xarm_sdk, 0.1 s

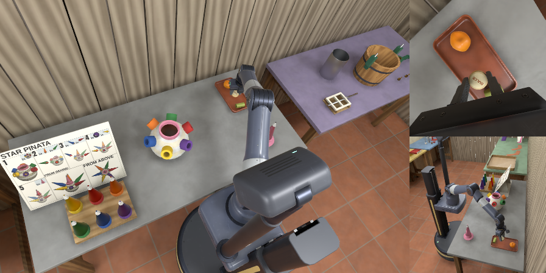R 663 -318 65, 20 -7 -98, -34 -94 0, 40. Base. Camera -103 433 1275, 41 -32 -86, -45 -89 12
arm.set_servo_cartesian([662.6, -317.8, 64.5, 180.0, -12.3, -19.8])
arm.set_gripper_position(311)
base.move(0.0, 0.0, 0.0)

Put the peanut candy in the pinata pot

arm.set_servo_cartesian([654.4, -290.3, 112.6, 179.4, -10.3, -13.6])
arm.set_gripper_position(266)
base.move(0.1, 0.1, 0.0)
